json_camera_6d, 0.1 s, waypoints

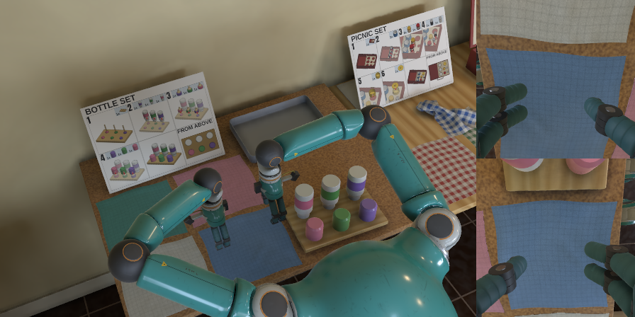R 96 146 1575, 7 68 73, 38 66 -65, 54, tips 0 -36 146, 12 35 147, -12 35 147. L -59 216 1560, 8 67 73, -37 -67 65, 53, tips 0 36 145, 12 -35 147, -12 -35 147. Base. Camera 1405, -6 -68 -73
{"right": {"position": [0.096, 0.146, 1.575], "rotation": [0.924, -0.320, 0.208, 0.375, 0.663, -0.648], "gripper": 0.054, "thumb": [0.000, -0.036, 0.146], "index": [0.012, 0.035, 0.147], "middle": [-0.012, 0.035, 0.147]}, "left": {"position": [-0.059, 0.216, 1.560], "rotation": [-0.928, 0.319, -0.195, -0.366, -0.666, 0.650], "gripper": 0.053, "thumb": [0.000, 0.036, 0.145], "index": [0.012, -0.035, 0.147], "middle": [-0.012, -0.035, 0.147]}, "base": [0.000, 0.000, 0.000]}

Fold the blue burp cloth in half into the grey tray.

{"right": {"position": [0.097, 0.168, 1.598], "rotation": [0.924, -0.319, 0.210, 0.376, 0.665, -0.646], "gripper": 0.054, "thumb": [0.000, -0.036, 0.145], "index": [0.012, 0.036, 0.146], "middle": [-0.012, 0.036, 0.146]}, "left": {"position": [-0.058, 0.219, 1.563], "rotation": [-0.927, 0.312, -0.207, -0.369, -0.661, 0.654], "gripper": 0.053, "thumb": [0.000, 0.036, 0.145], "index": [0.012, -0.035, 0.147], "middle": [-0.012, -0.035, 0.147]}, "base": [0.001, 0.000, 0.000]}
